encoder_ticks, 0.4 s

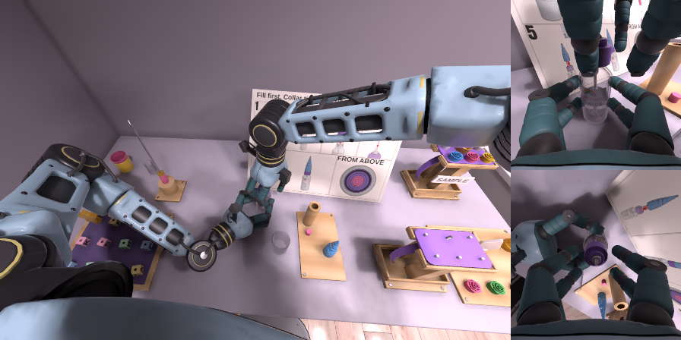R joints 116 -4 -120 89 120 -63 105, 403 74 109, 0 -1 -100, 89 -45 1, 43, tips 19 -30 131, 19 30 131, -19 29 131, -19 -29 131. L joints 64 50 -130 126 -57 -72 -151, 406 86 47, 89 -44 -15, -44 -90 0, 33, tips 18 24 131, 19 -25 131, -19 -26 131, -19 25 130. Torso joints 626. Base. Head 17 52. Camera 125 23 559, 59 18 -79, 29 -96 0
3365,2000,686,3057,3410,1336,3245,43,19,-30,131,19,30,131,-19,29,131,-19,-29,131,2780,2614,567,3487,1395,1232,330,33,18,24,131,19,-25,131,-19,-26,131,-19,25,130,626,0,0,2048,2240,2638

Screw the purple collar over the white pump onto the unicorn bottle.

3281,2029,756,3018,3315,1264,2487,43,19,-30,131,19,29,131,-19,29,131,-19,-29,131,2779,2613,567,3485,1398,1233,331,18,19,4,124,19,6,118,-19,8,115,-18,-7,116,626,0,0,2048,2240,2638
